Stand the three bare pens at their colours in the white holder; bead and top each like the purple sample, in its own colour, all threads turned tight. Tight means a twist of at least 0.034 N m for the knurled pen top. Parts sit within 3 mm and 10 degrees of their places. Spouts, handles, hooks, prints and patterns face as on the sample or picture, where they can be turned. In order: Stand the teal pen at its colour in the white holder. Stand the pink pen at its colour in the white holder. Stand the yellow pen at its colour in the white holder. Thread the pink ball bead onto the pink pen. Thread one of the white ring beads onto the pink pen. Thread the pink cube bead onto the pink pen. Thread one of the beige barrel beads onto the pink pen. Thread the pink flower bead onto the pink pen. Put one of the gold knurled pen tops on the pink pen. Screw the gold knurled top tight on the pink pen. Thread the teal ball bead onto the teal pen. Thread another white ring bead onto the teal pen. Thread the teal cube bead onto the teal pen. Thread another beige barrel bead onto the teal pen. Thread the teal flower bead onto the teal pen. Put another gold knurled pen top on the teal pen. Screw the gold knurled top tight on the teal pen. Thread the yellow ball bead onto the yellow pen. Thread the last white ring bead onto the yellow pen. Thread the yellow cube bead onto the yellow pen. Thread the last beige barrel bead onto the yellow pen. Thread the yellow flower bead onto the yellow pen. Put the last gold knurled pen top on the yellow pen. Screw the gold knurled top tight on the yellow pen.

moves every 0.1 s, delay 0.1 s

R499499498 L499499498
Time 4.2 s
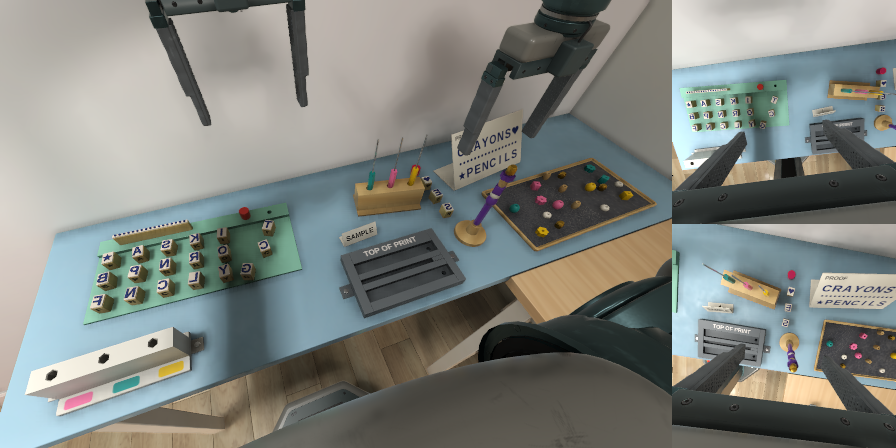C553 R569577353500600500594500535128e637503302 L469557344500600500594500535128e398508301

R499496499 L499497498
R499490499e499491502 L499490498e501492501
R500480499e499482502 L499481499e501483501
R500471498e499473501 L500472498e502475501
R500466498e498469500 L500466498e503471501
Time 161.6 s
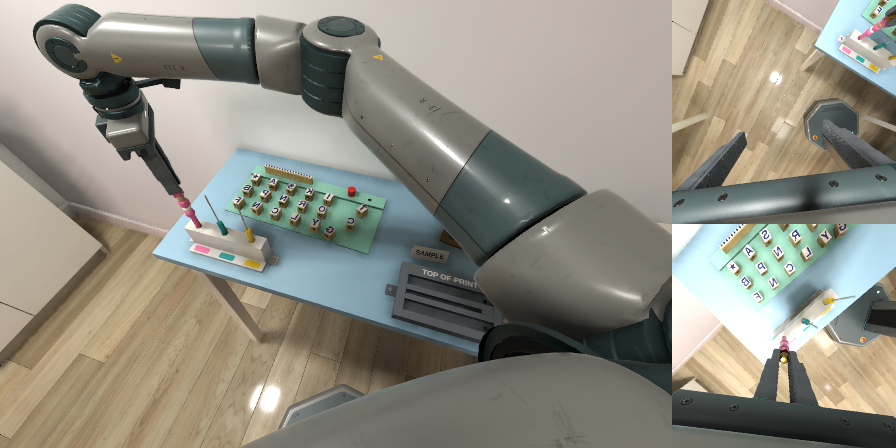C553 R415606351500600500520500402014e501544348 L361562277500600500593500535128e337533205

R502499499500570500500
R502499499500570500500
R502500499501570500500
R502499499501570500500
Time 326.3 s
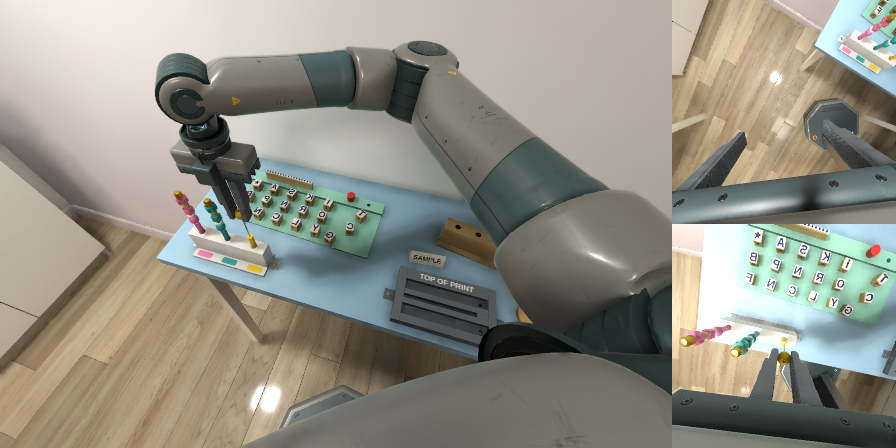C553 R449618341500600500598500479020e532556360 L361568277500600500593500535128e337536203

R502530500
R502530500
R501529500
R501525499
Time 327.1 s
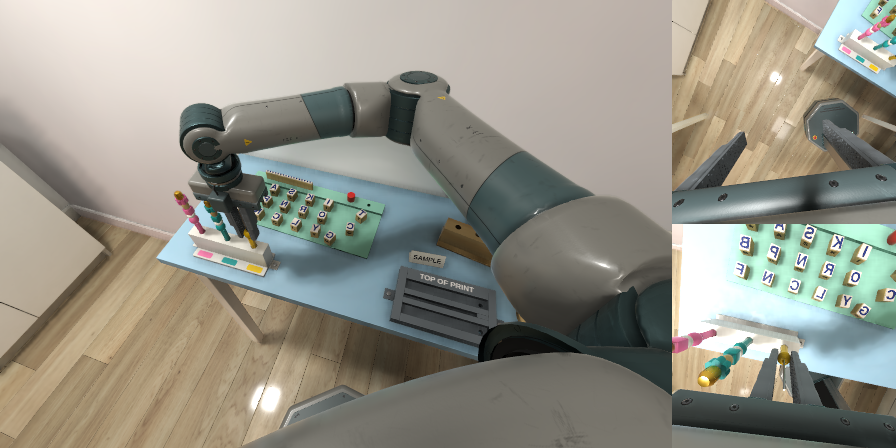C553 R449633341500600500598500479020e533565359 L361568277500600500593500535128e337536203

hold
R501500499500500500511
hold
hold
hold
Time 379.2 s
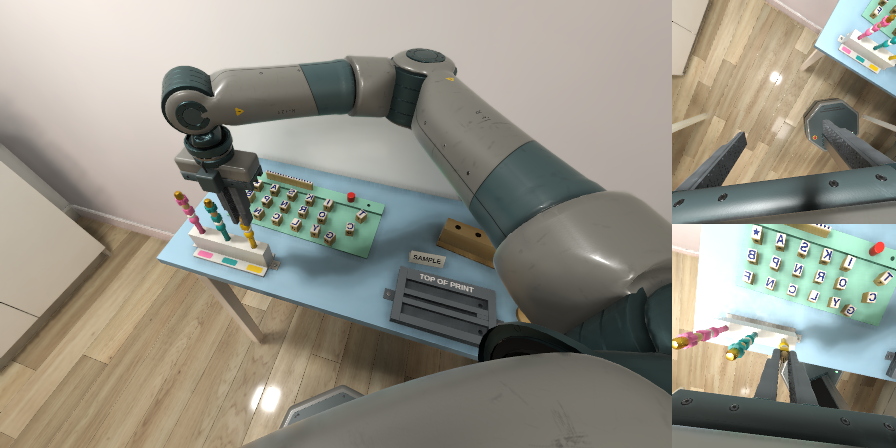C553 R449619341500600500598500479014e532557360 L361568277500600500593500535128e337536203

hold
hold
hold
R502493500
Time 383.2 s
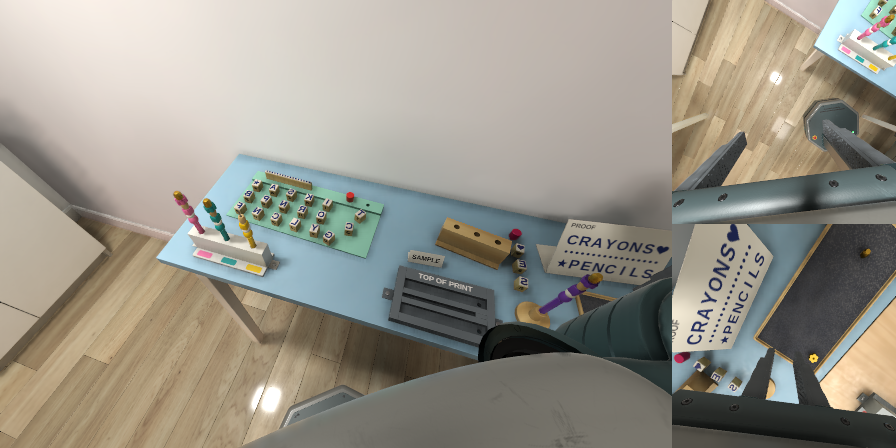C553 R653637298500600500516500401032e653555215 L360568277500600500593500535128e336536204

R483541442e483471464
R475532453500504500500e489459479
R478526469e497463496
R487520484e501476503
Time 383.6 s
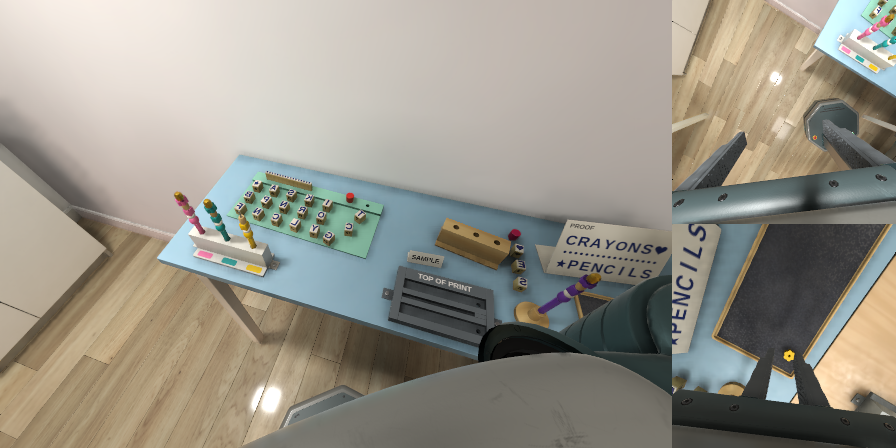C553 R648649283500600500510500400032e649545206 L360568278500600500593500536128e336536205

R495511494e502488505
R499506498e502495505
hold
hold
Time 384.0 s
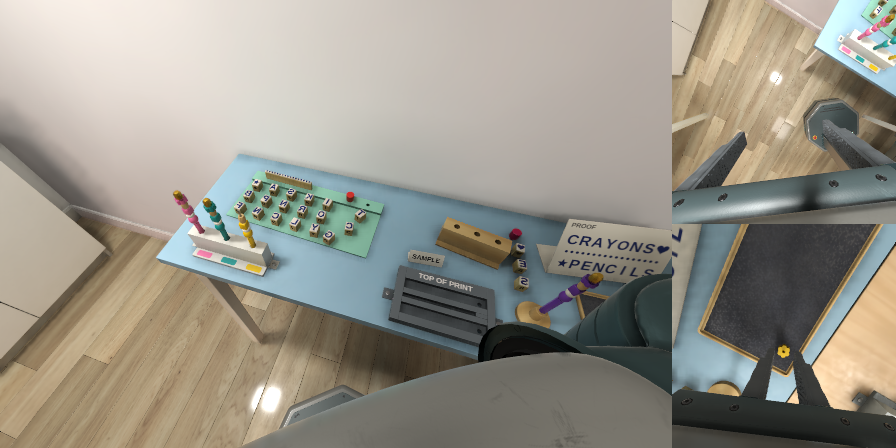C553 R646652281500600500510500400032e649542207 L360568277500600500593500535128e336536204

hold
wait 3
R499500499
hold
hold
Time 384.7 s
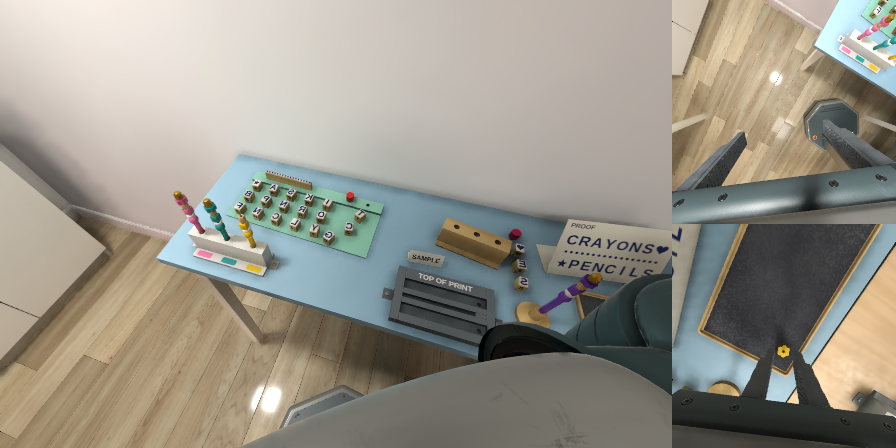C553 R646652281500600500510500400032e649542208 L360568277500600500593500535128e336536204

hold
hold
R501505500e502500504
R501511501e505497510
R501516501e507495515
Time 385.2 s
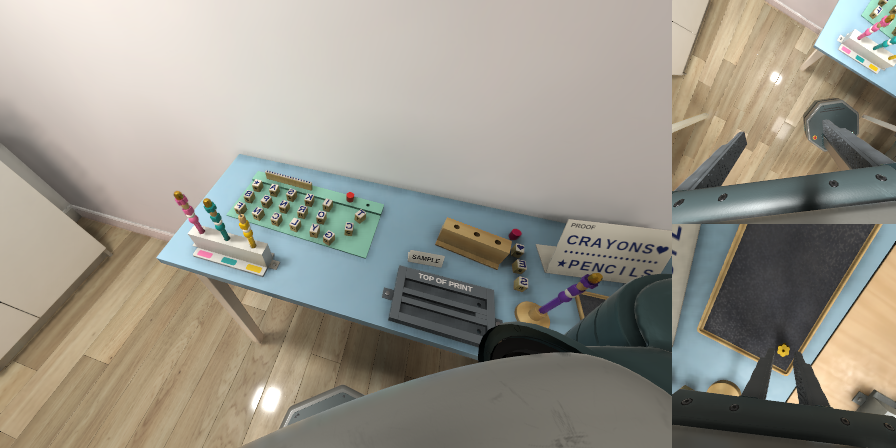C553 R646653281500600500510500400032e650542209 L360568277500600500593500535128e336536204

R501518500e508491519
R500515500e508488520
R500512499e506491516
Re504493511
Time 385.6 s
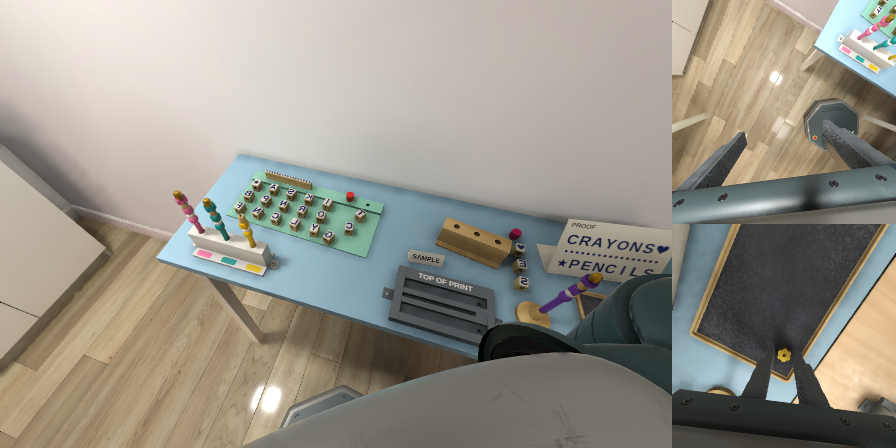C553 R646658281500600500510500400032e652539215 L360568277500600500593500535128e336536204

hold
hold
hold
R500500500500500500486
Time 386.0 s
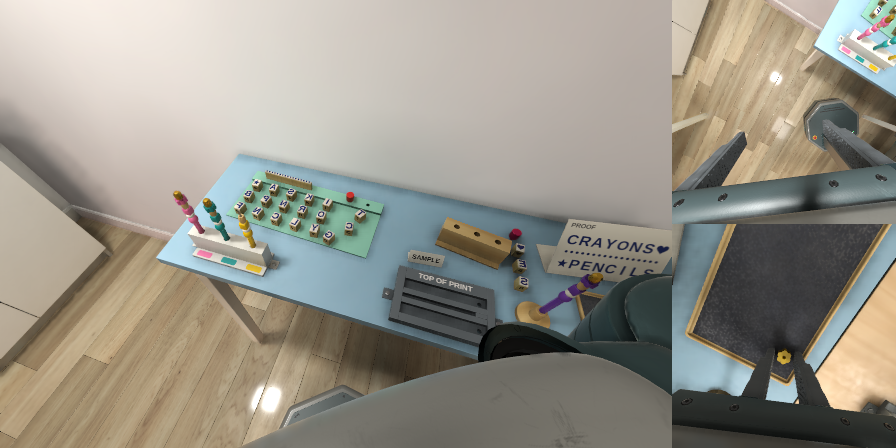C553 R646660281500600500510500400032e653538216 L360568277500600500593500535128e336536204

hold
hold
R500500499500500500494
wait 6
R500490499e500485504
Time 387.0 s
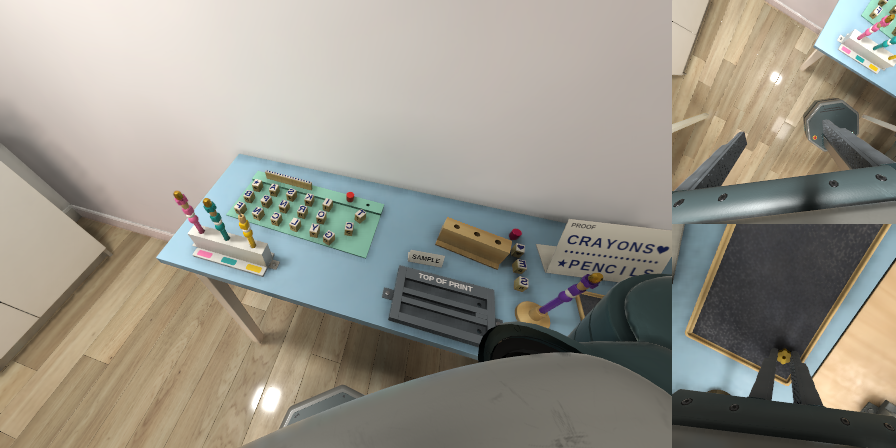C553 R646660281500600500510500400021e653538216 L360568277500600500593500535128e336536204

R501478500e498471506
R508463510e498462511
R516454522500498500500e498465512
R524450540500496500500e502474520
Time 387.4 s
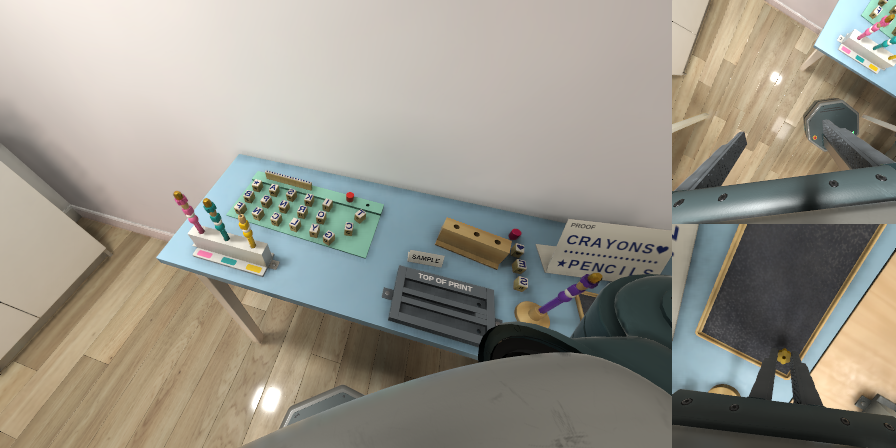C553 R648650284500600500510500400021e652529219 L360568277500600500593500535128e336536204

R525451553501494500500e505483527
R510447557501491500500e506487529
R490441554501489500500e504486526
R471435547500487500500e502484523
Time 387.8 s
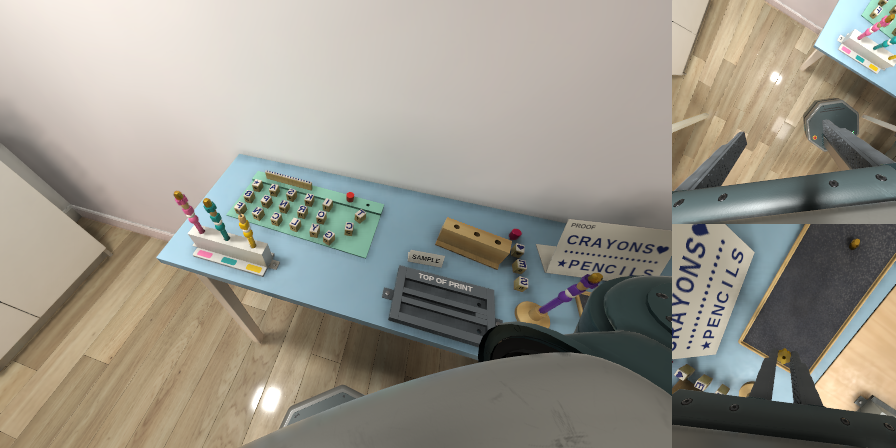C553 R652633301500600500519500402021e653523227 L360568277500600500593500535128e336536204

R459433542500487500500e501484523
R453434539500487500500e502487525
R449436538500487500500e504491529
R444442538500487501500
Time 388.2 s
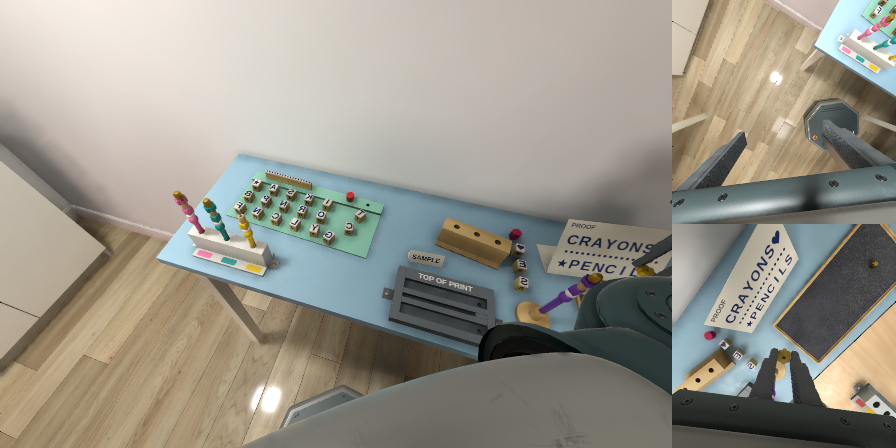C553 R638611314501600500533500405021e654518236 L360568277500600500593500535128e336536204

R438450538500486501500
R431461536500487501500
R424472534500487501500e510521569
R419483530500487501500e508532581
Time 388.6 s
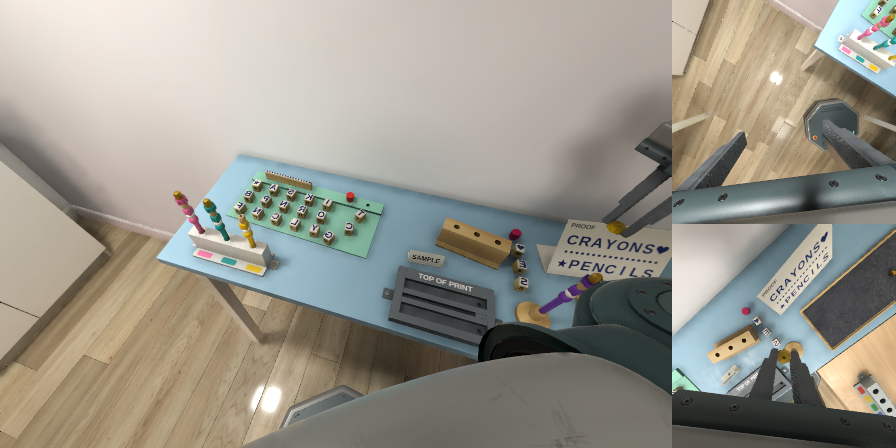C553 R616597327501600500546499411021e656519253 L360568277500600500593500535128e336536204

R417491528501487501500e504545591
R422496523501488500500
R427498520501489501500
R433499516500490501500
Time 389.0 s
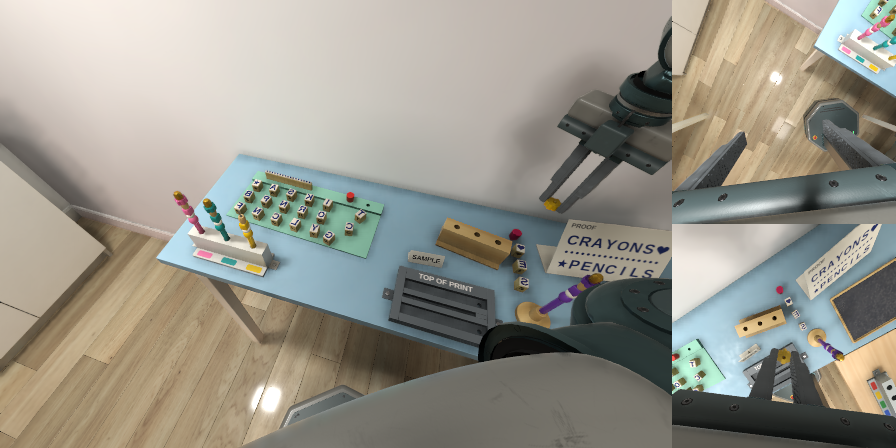C553 R593595334501600500557500418021e658530275 L360568277500600500593500535128e336536204

R435500514500490501500
R435500513500490501500e458564594
R431500512500490500500e447546592
R425499512500489500500e438523588
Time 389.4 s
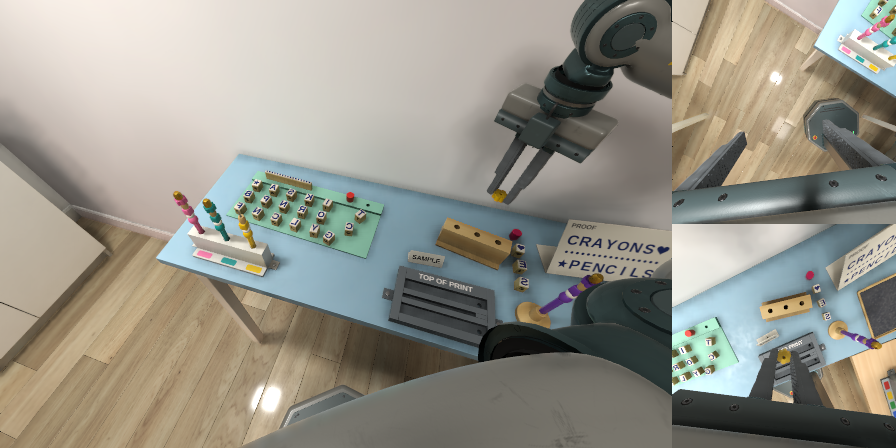C553 R569595339499600500567500426021e645555313 L360568277500600500593500535128e336536204

R418498511500488500500e431504584
R413498510500487500500e427486577
R411498507501487500500e426473568 Le500500501
R411498505501487500500e423467559 Le500499501
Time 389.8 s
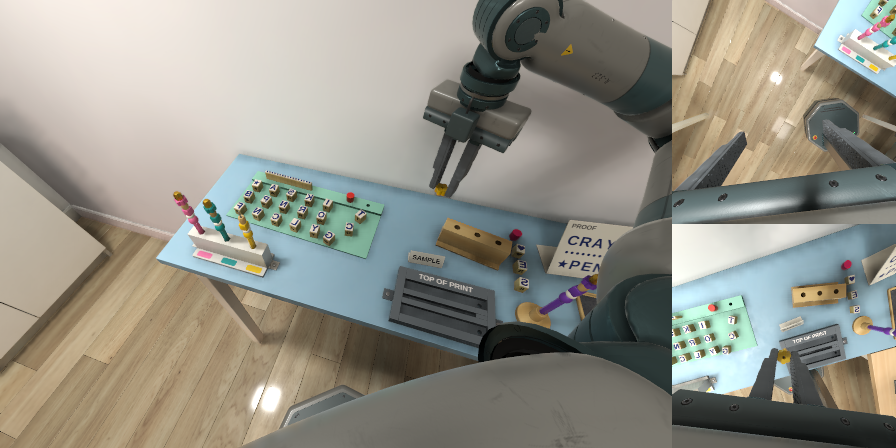C553 R541595343501600499577499436021e621554339 L360568277500600500593500535128e336536203

R412499502501487501500e419474552
R412499500500487501500e416476545
R411500499500487502500e414481538
R411500498500487502500e411485531
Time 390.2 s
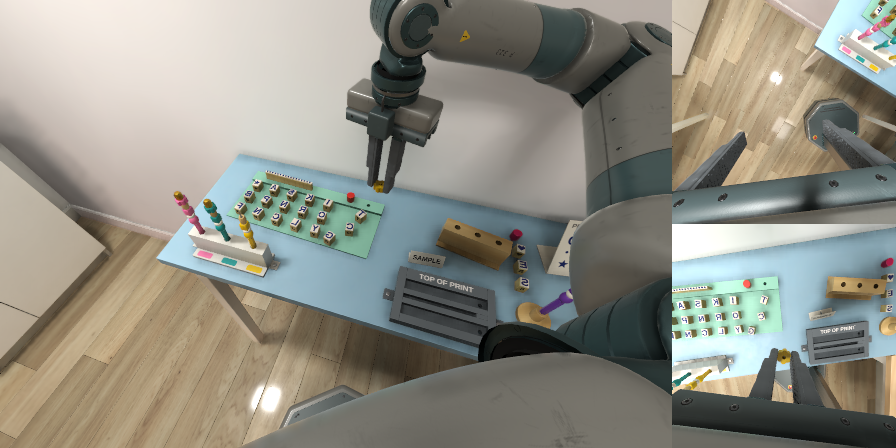C553 R512595344501600500586499448021e594545355 L360569277500600500593500535128e336536203

R411500496500486502500e409492525
R410500495500486501500e408497518 Le500502503
R410500495500487502500e408498511
R411501495500487502500
